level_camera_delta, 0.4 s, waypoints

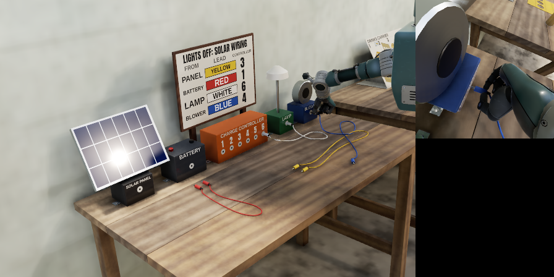R 457 735 2015, -34 93 14, 75 18 64, 1, tips 18 35 106, 18 56 108, 7 45 64, -10 42 57, -22 42 52. Base. Camera 770, -3 37 93, 100 8 0

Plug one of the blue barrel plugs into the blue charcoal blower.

R496500505500500500499t500504498i501496498m500500499r501501499l501500500 B500500500
